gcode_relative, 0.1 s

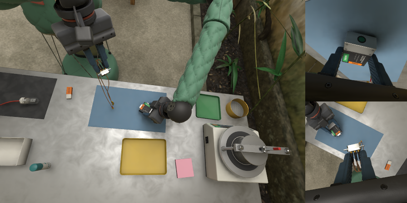R 618 299 342, 24 15 -96, 53 -85 0, 17. L 654 465 30, -29 -41 -86, 82 -58 0, 50. Camera 852 374 693, -33 16 -93, 7 99 14

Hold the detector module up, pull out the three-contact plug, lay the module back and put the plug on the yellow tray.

T1 G91 G1 X0.0 Y0.0 Z0.0 A0.0 B0.0 C0.0 S0.0
T2 G91 G1 X0.0 Y0.0 Z0.0 A0.0 B0.0 C0.0 S39.9
